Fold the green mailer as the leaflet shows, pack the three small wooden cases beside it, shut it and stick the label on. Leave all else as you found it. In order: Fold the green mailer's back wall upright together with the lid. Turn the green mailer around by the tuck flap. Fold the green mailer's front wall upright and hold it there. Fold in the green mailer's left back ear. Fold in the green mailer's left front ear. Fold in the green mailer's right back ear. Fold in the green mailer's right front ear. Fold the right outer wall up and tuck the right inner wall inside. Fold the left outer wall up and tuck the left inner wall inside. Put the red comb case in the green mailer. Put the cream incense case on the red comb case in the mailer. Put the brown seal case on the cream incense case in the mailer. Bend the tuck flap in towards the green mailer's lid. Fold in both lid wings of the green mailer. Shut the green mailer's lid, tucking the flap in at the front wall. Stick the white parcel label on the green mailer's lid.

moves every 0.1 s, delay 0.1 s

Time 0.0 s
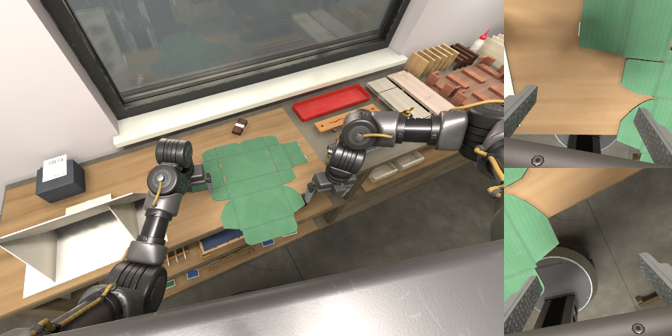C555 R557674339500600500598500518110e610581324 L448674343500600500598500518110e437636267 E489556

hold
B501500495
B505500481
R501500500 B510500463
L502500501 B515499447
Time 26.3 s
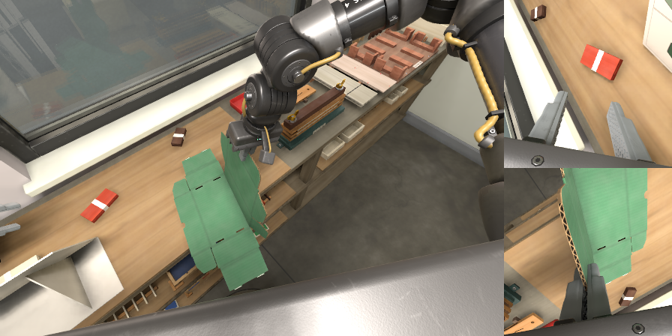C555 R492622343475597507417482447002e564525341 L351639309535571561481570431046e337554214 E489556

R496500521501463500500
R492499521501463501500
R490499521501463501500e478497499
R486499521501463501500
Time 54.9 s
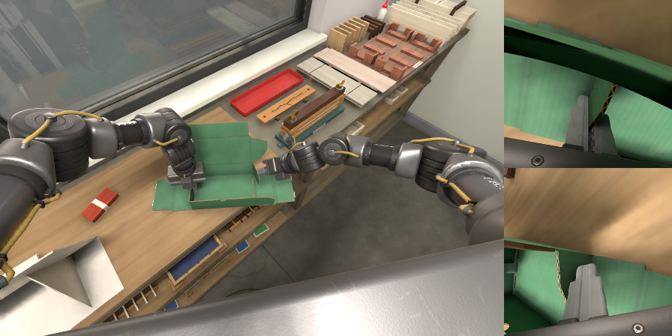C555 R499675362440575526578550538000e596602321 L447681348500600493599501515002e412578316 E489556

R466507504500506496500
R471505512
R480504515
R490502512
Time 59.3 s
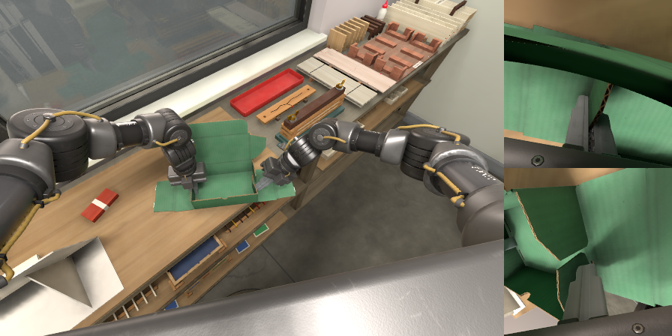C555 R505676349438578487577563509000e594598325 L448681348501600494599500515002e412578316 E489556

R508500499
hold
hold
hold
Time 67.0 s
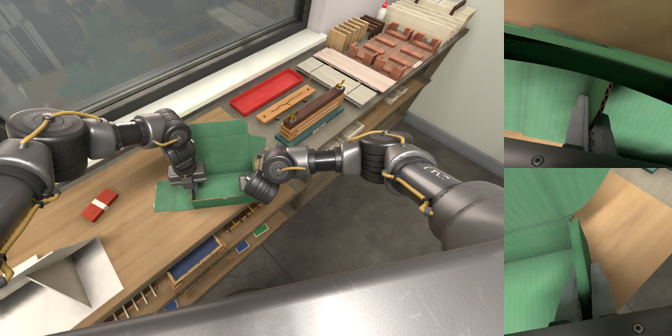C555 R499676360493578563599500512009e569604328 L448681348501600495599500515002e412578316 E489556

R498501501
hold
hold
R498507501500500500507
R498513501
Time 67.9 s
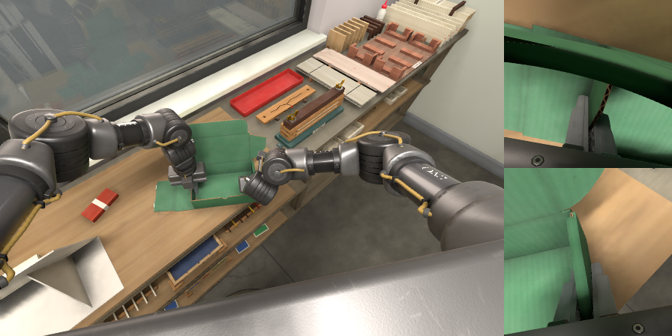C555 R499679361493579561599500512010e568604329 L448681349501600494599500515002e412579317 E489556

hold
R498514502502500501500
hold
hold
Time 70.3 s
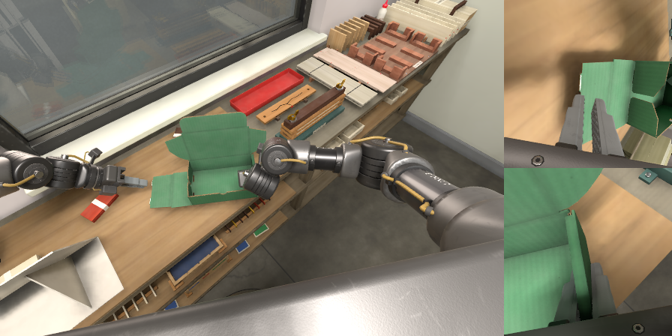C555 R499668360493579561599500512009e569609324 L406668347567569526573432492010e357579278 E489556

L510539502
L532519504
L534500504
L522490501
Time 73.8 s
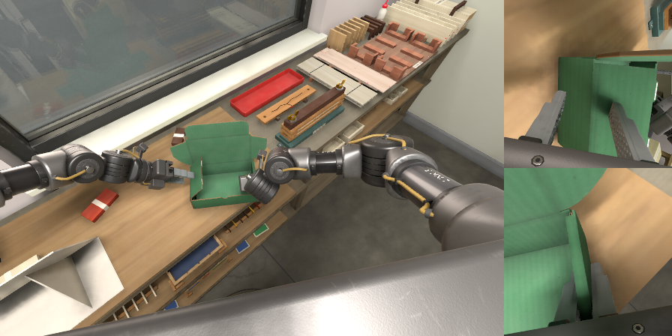C555 R499680360492580560599500513009e570606327 L446666352568569526572431492050e369584289 E489556

L510501501500500501500
L515500503501499503500
L515501503504497510500
L510503504507495518500
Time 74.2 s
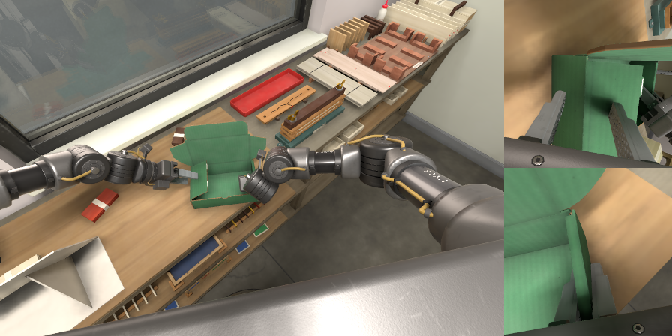C555 R499680360493580560599500513009e570606327 L450666352566570527574433492050e371585291 E489556

L506504504509493522500e510492514
L503505504510492523500e515493517
L502506504510491523500
L501506504509490523500
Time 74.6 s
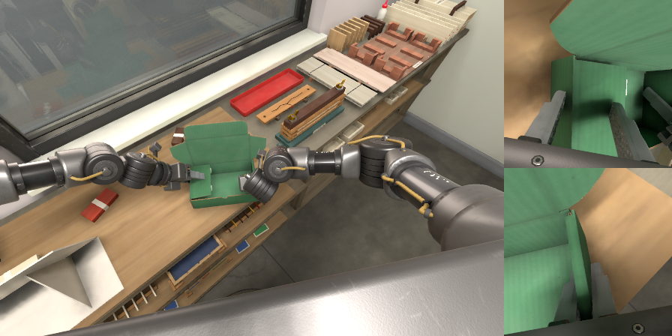C555 R499679361493580559599500513009e570606327 L452667353544580540589455492050e374582295 E489556

L501506505509489522500
L501505506510488521500
L500505506510488520500
L500504506510488519500
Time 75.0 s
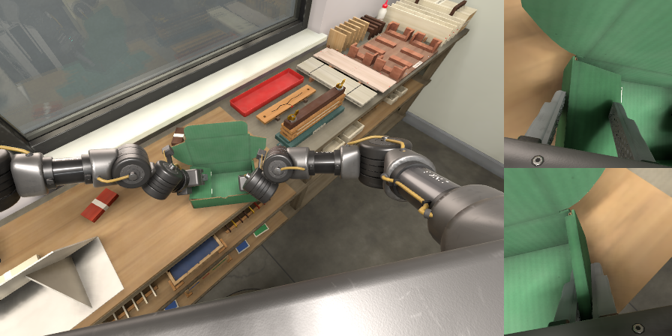C555 R499679360493580559599500512009e570606326 L452669354509582556599486504050e389585304 E489556

L500503505507492512500
hold
hold
hold
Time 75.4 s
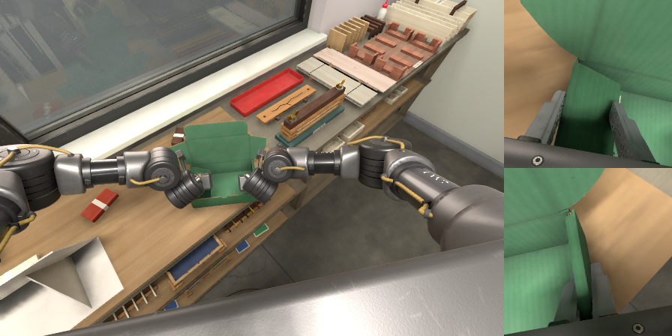C555 R499679361493580559599500512009e569607326 L452669355493577563599500512051e396589306 E489556

hold
hold
L496506501499500501479
L492512500
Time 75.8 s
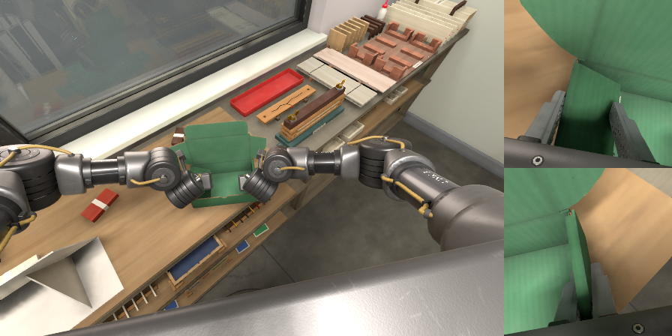C555 R499679361493580559599500512009e569606326 L452670355493578563599500512050e396589306 E489556

L491520500
L494523500500500500500
L499518500
hold
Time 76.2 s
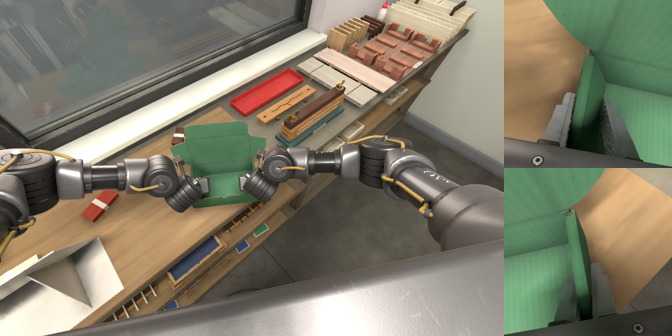C555 R499679361493580559599500512009e570606326 L450677355492578563599500512030e395591305 E489556

hold
hold
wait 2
L496500501500500500490
L492498500500500500490
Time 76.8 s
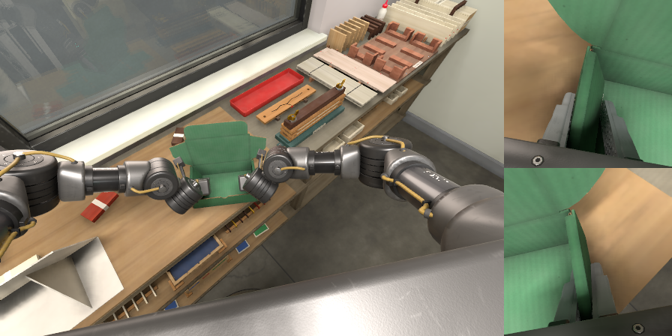C555 R499679360493580559599500512009e570606326 L449677355492578563599500512030e395591305 E489556

L492498500500500500490
hold
L496501501500500501490
L497501501500500502490
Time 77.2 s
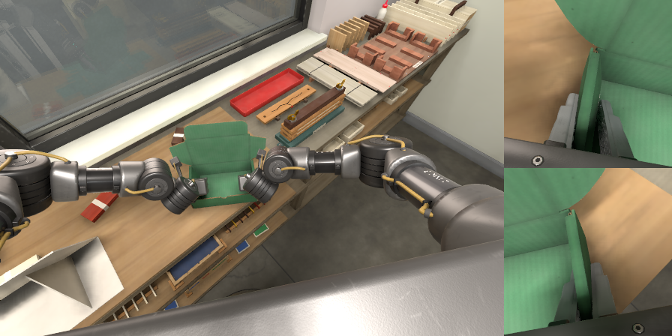C555 R498679360492580559599501512009e570606326 L448676355494578563599498512019e393590304 E489556

L498501501500500502490
L500501501500500501492
L501501501499500501494
L502501501499500501495
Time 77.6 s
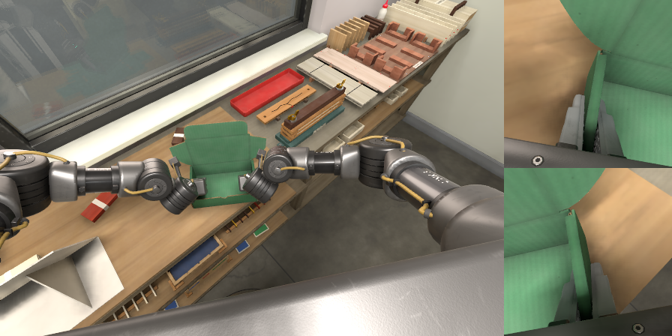C555 R499679360493580559599500512009e570606326 L447676355493577563599500512009e393590304 E489556

L502501501500500500495
hold
hold
L502506501500500500507
L502512501
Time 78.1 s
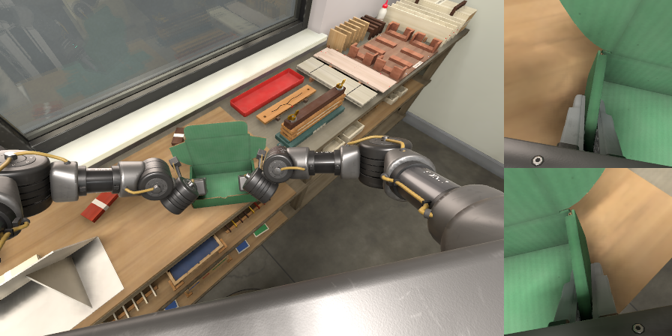C555 R499679360493580559599500512009e570606326 L447676355492577563599500512008e393590304 E489556

L502518501
L502521501
L502517501499500499507
hold
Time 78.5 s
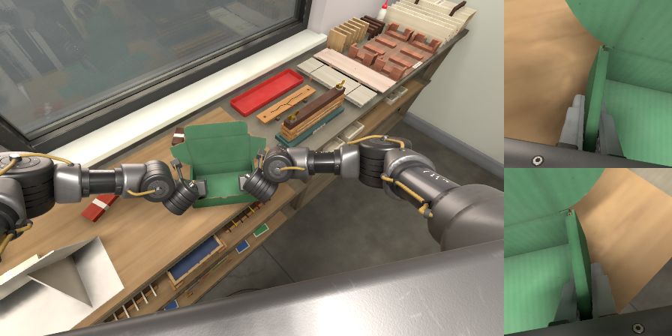C555 R499680361493580559599500512009e569606327 L447679355492578562599501512010e393592304 E489556

hold
L501513502
hold
L501511502
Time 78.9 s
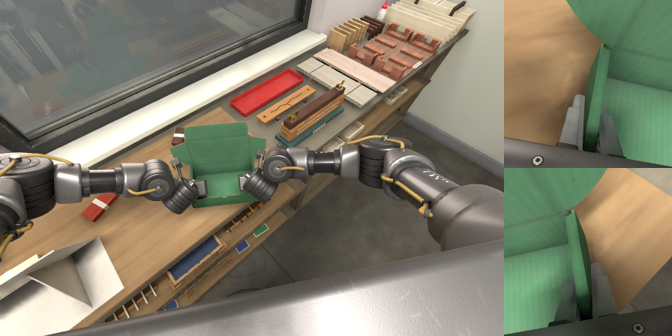C555 R499680361493580559599500512009e569606327 L447679355492579561599500512009e393592304 E489556

L501506501500500500500e503499502
L501503501
hold
hold
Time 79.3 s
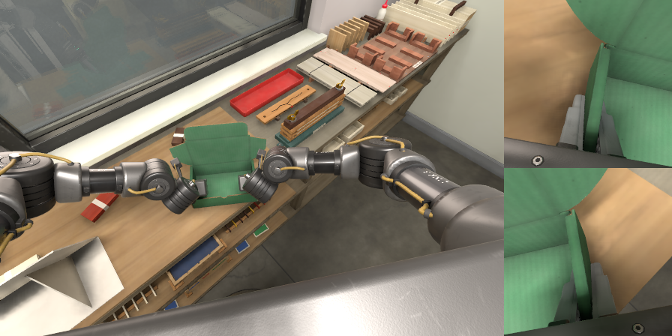C555 R499679360493580559599500512009e570606326 L447679354492579560599501512009e394591304 E489556

hold
L500503501
R498504500 L499503500 B500500498
R497504500502499500500 L498503499501499500500 B501500494
R496504499 L497503498 B501500491
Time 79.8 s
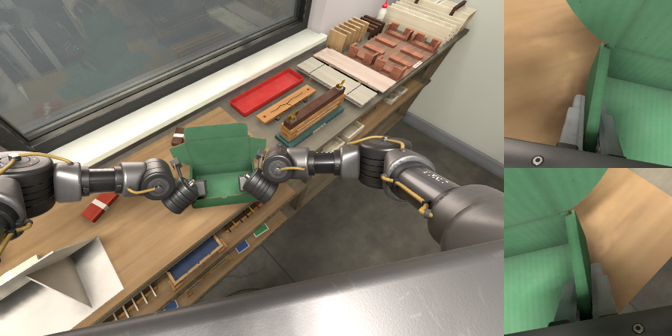C555 R498679360493580559599500512009e569606326 L446679354492579560599500512009e393591304 E489556

R496504499502499500500 L497503498501499500500 B502500488
R494504499502498500500 L495503496501498500500 B502500485
R492504498 L493502495 B503500482
R490504498502497500500 L491502493502497500500 B502500480
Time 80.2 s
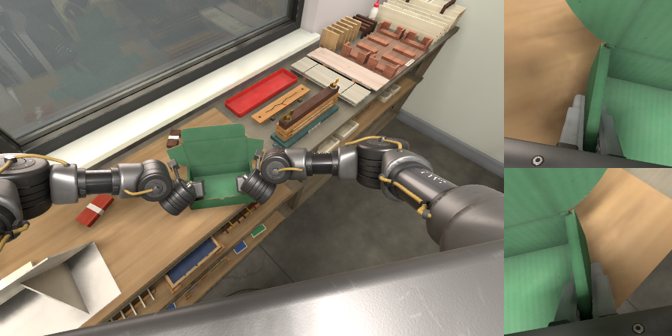C555 R496680360492580559599500514009e568607326 L445679353491580560599501514009e392591303 E489556

R486504497502496500500 L488502491502496500500 B503500479
R484504496502496500500 L486503489502496500500e490501494 B503500478
R482504496502496500500 L484503489501496500500e488500493 B503500477
R480504496502495500500 L483503488501495500500e487500492 B503500476
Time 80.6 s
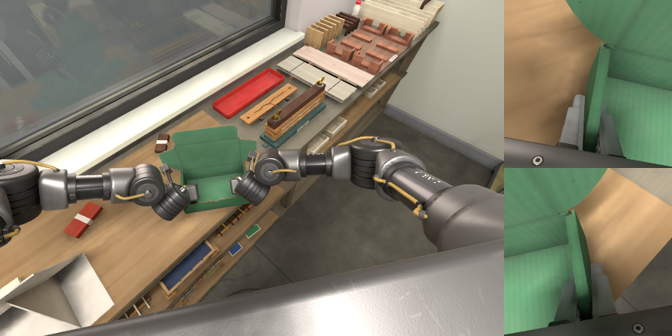C555 R490679358489580559598500518009e564607326 L438679349488579560598501518009e387591301 E489556

R480504495502495500500 L482503487501495500500 B504500476
R479504495502495500500 L482503486502495500500 B504500476
R479504495502495500500e482496503 L482503487502495500500 B503500476
R479504495502495500500e481495503 L482503486501495500500 B503500478
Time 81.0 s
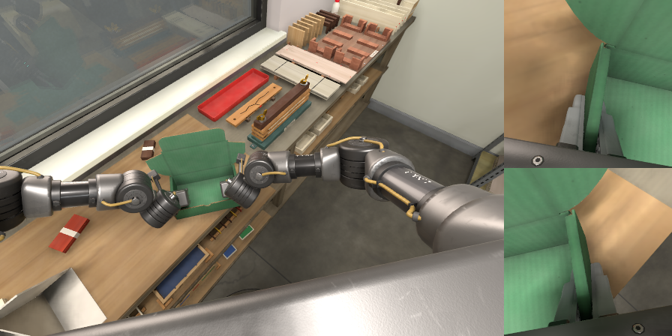C555 R482680356486580558597500524009e558607327 L431679344485580559597501524009e382592296 E489556

R480504495502495500500 L483503486501495500500 B503500480
R480504494502495500500 L483503486501495500500 B503500481
R480504495502495500500 L483503487502495501500e490499492 B502500483
R481504495501496500500 L484503488502496501500 B502500486
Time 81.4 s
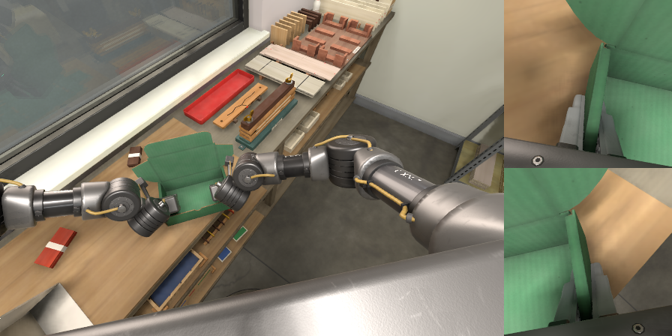C555 R473679353481580557595500531009e550606327 L423679337481580558595500531009e375592291 E489556

R482504495501496500500 L485503489501496501500 B502500489
R483504495501497500500 L486503490501497501500 B502500492
R485504495501497500500 L487503492501497501500 B501500495
R487504496 L489503494
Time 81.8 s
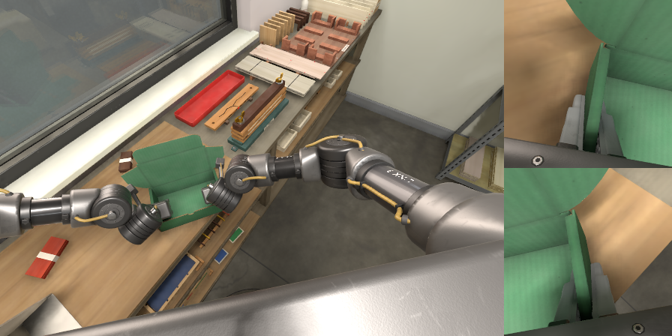C555 R466680351479580556593500536009e545605326 L418679333478579557593500536009e371593287 E489556

R490504497501498500500 L491503495501498501500
R492504498 L493503497
R494504498 L495503498
hold
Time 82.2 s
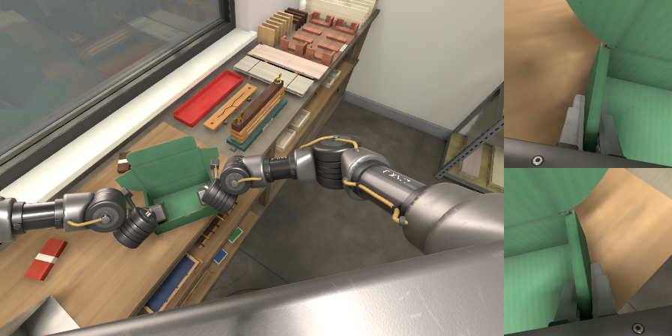C555 R464680351477580555592500538009e543605326 L415679331477579556593500538009e369593285 E489556

hold
R499501501500500500500 L499501501500500500500
E511499
E537497
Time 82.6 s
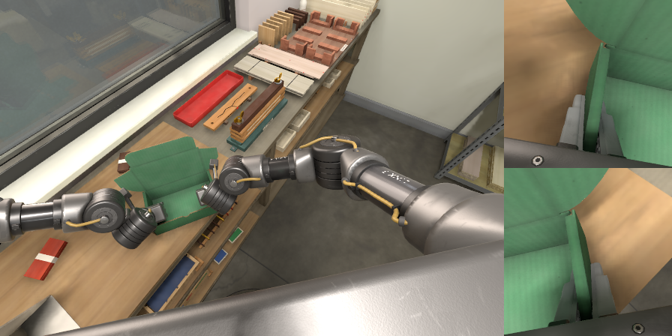C555 R464679351478580555593500538009e544605325 L416679331478580556593500537009e370593285 E490556

E572494
E604491
E626489
E632488
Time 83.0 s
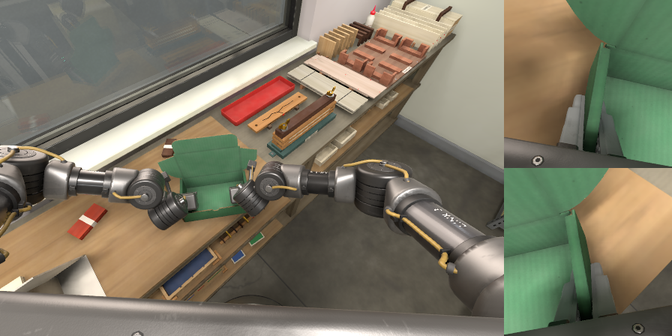C553 R508680354499580560600500502009e574606302 L456680353499580560600500502009e397593327 E511554

E620489
E593491
E557495
hold
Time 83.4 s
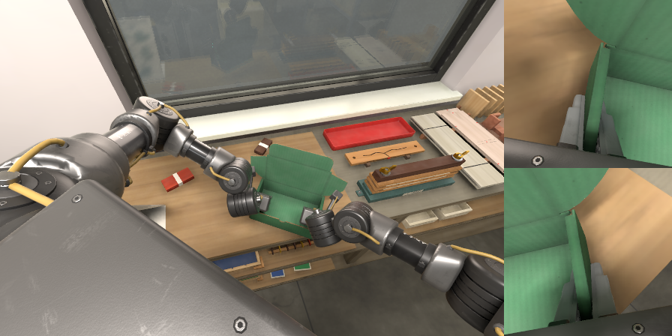C551 R559681337524580554591500459009e596607262 L511681358525580555591500459009e446594360 E536552

hold
hold
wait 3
R500500500500500500525 L500500500501500500540
R500498500 L500499500500500500540e495504498
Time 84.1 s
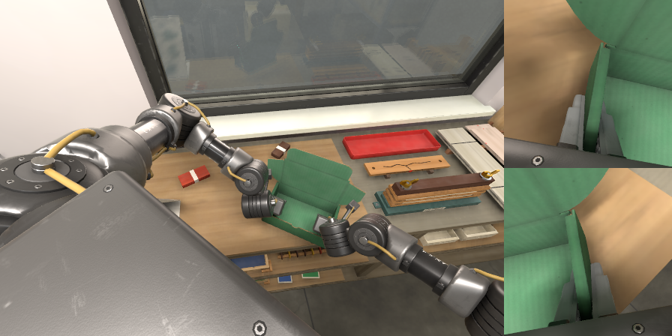C551 R563681334526580553590500456009e597607258 L516681357527580554590500456009e451594362 E538552

R499492500498499502500 L500492499497501499540e485502499
R498484498496497506500 L499484498491503498540e479493502
R496477495492495515500 L497475495482506497540
R496471490488492523500e519489494 L493469492473508497528
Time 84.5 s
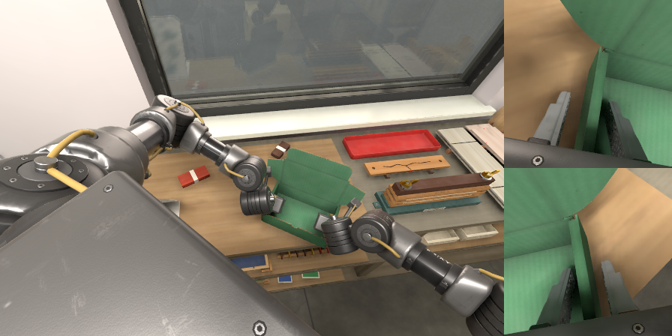C551 R562678334523582552590502457034e598606257 L515678357528582549589497454048e446594361 E538552

R501462483484487526500 L483463494469510498500
R507456477483480522500e534464498 L470462499471511500500
R515460471490467507500e539456495 L453472510482512504500
R522467468499453493500e541450491 L440485521493513509500
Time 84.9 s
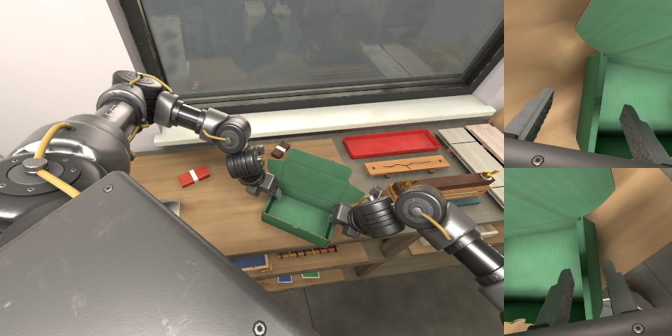C551 R562664328488592536593523471034e608599255 L509665355534593512583477449076e429579365 E538552

R525476467506444485500e537456486 L433494528500515511500
R525479471508443483500 L433496530502515511500
R522481477509442483500 L432497531502515511500
R518483484509442484500 L433497530502515511500
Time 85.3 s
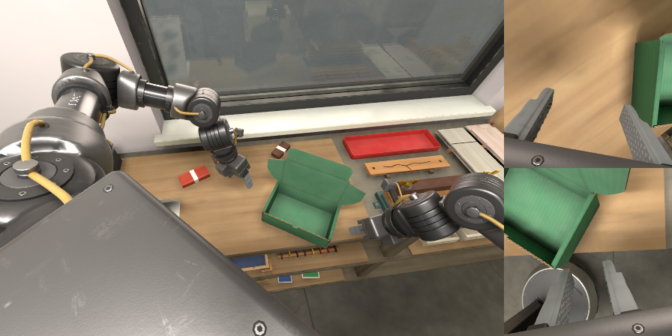C551 R572652315481594528588504547034e625579249 L481660367521598502572485433076e408567361 E538552

R513486491509442485500 L433497530501515511500
R511488495509442485500 L433498530501515511500
R509489499510441486500e504476503 L437504529500515511500
R508490502510441486500 L444513525500513510500
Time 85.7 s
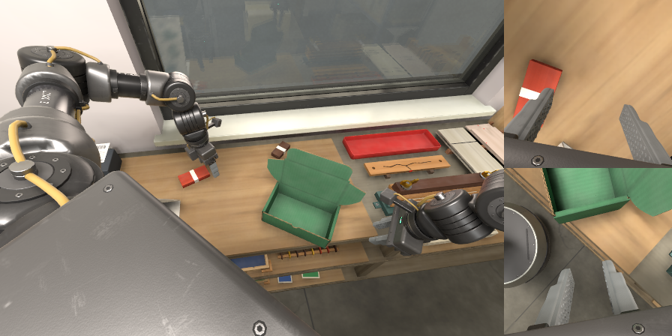C551 R577646311480595524527482594034e628571247 L455659379508600500558496419076e399563356 E538552

R506491505510442487500 L464529516500509506500
R504492507510443488500 L484539507500504503500e508512503
R503492509510442488500 L497530502
R503492509511442488500 L500512501
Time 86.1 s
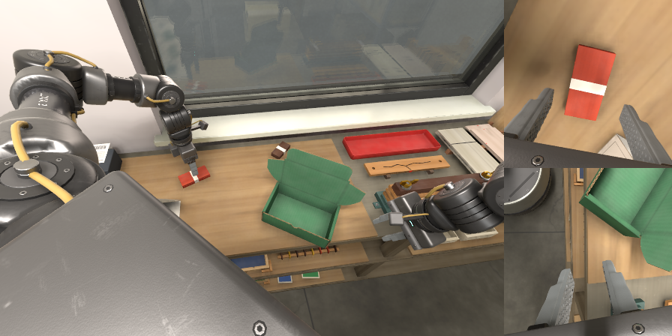C551 R580643313479595521457472586034e628565250 L442669384500600499549499413076e400566356 E538552

R503493509511442489500 L501501499501500500500
R502493510511441490500e492477513
R501493511511441490500e491477515
R501493512511441490500
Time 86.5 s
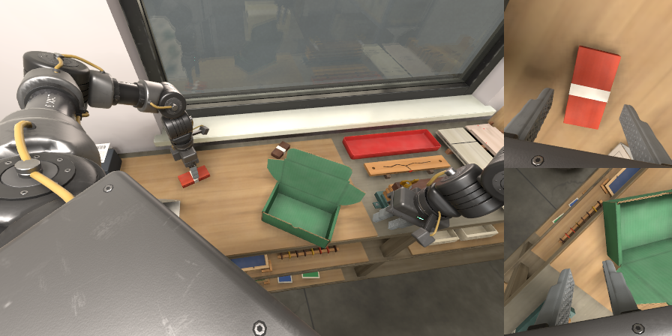C551 R581640318478596517404475514034e624555256 L442672384500600500549500413076e401567357 E538552

R501494512511441491500 L500501501
R502493512511441492500
R502493511512441493500
R501493511511445493500
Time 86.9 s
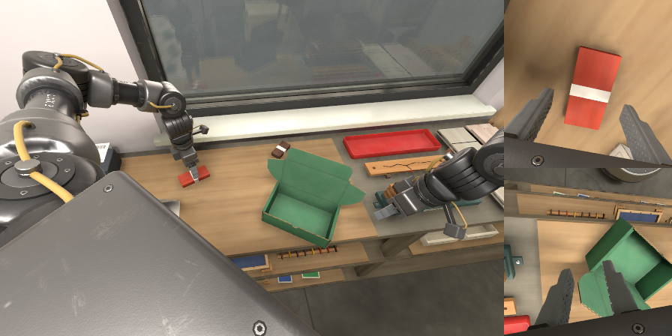C551 R581637321477596514417488446034e621548259 L442671384500600500550500413076e401566357 E538552

R501496507507464496500
R500499503503485498500
hold
R500500499500500500500
